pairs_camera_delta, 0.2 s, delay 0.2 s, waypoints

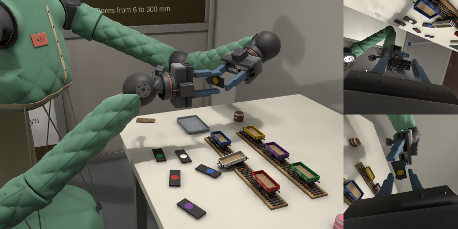R 117 -88 884, 95 -12 28, 1 -91 -41, 40. L 132 -90 908, -73 57 -38, 62 33 -71, 61. Camera 471, 1 -91 -41

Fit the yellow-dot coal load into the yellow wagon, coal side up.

R: position x=-6 y=+2 z=-5 rotation rx=-0.6 ry=+0.1 rz=+0.6 | L: position x=+7 y=-1 z=+4 rotation rx=-0.2 ry=-0.4 rz=-0.4 grip=-3
